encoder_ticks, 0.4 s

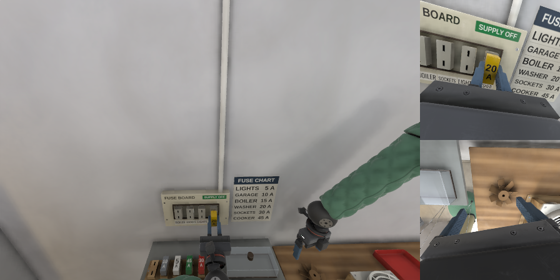R joints -27 128 -25 134 76 -27 54, 413 -527 1025, 0 0 -100, 0 -100 0, 110. L joints 45 19 -92 123 -56 -86 82, 571 -163 1139, 95 -24 20, -24 -97 0, 24. Torso joints 868. Camera 150 -31 1667, 90 -25 -35, -27 -96 0
1741,3499,1763,3578,2907,1737,2665,110,2563,2263,1000,3453,1407,1072,2979,24,868

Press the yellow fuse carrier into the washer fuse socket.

1736,3499,1767,3574,2913,1737,2660,110,2572,2260,1011,3432,1419,1088,2990,0,868
